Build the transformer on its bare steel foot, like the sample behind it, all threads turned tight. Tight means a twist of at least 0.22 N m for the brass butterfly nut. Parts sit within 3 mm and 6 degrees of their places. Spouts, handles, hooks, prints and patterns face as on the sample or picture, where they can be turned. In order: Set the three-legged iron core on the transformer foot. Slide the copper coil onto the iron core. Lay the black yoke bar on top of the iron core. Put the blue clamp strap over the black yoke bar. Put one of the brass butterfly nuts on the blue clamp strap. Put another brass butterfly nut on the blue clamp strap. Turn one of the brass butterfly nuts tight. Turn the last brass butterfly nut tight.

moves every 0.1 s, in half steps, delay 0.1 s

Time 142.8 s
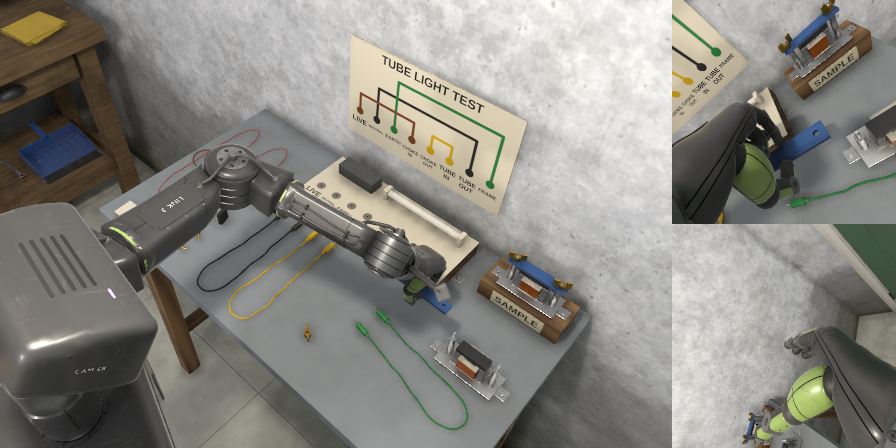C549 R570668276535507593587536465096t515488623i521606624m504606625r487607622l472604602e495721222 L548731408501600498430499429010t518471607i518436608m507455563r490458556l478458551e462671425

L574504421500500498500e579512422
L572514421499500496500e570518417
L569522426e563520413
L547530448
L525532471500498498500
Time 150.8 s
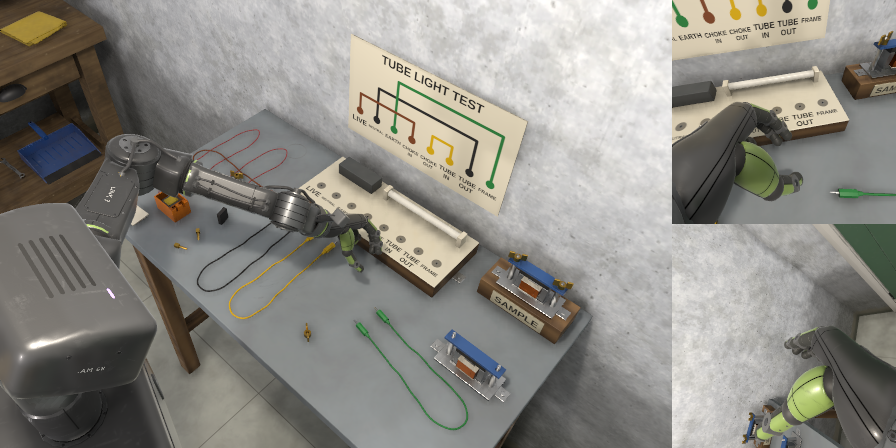C549 R570668276535507593587536465096t515488623i521606624m504606625r487607622l472604602e495721222 L514739444546583468444500417040t515481624i524425625m506425625r490460566l478461559e405676442

L421506578483492477500t501490498i500505499m500505499r500500498l501500499
L422506580488492482500t500502500i500499500m500499500r499500500l501500501
L428506573491494487500t500503501r500500501
L447502553i500497501
L470498532500496498500
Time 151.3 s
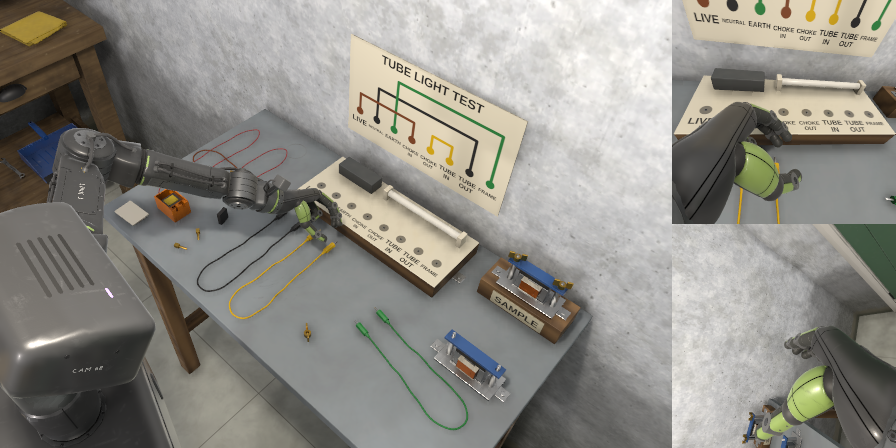C549 R570668276535507593587536465096t515488623i521606624m504606625r487607622l472604602e495721222 L495740464560572464448499414041t515481624i523425625m506425625r490460566l479461560e391671440

L480498522
L481500518500498502500
L479498520500498502500
L479500520
L479500518
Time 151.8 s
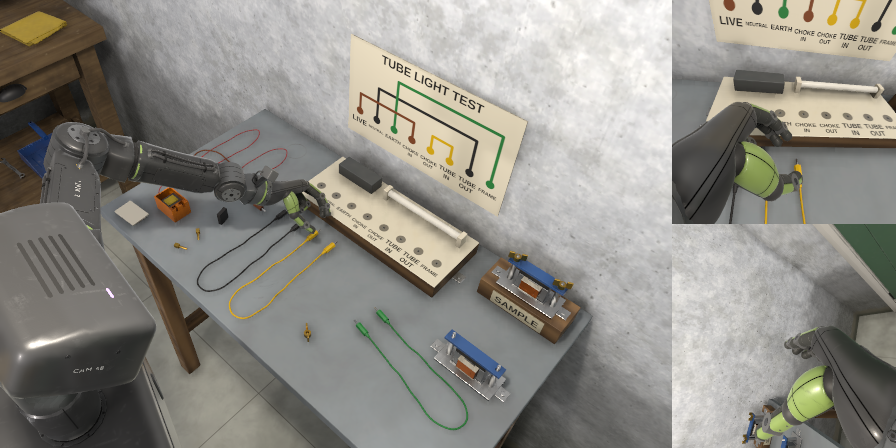C549 R570668276535507593587536465096t515488623i521606624m504606625r487607622l472604602e495721222 L491741469560573466451499413041t515481624i524425626m506425625r490460566l479461560e389669440

Re502500500 L469500528501500504500e485506495
L449500551504498511500e484498493
L436494571511494516500
L426506573513494524500
L427500577515494528500
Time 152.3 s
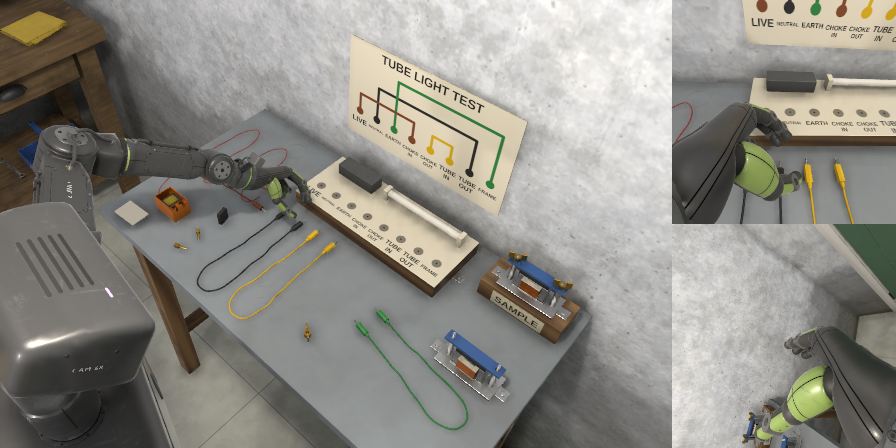C549 R570668276535507593587536465096t515488623i521606624m504606625r487607622l472604602e495721222 L477742484552581472454499411041t515481624i524425626m506425625r490460566l479461560e384669438

L427500577516492530500
L431500576514492530500
L431500578514494532500
L431500576517494533500
L431502574517494533500
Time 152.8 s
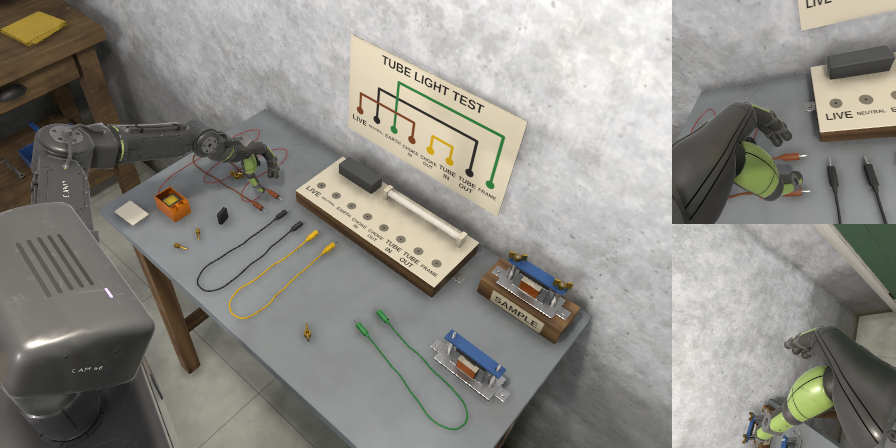C549 R570668276535507593587536465096t515488623i521606624m504606625r487607622l472604602e495721222 L457743505527595487460499408041t515481624i524425626m506425625r490460566l479461560e385669439

L431502574515494534500
L431504576515494534500
L441508564514494530500e539504513
L463518542510496520500
L482518522506498509500
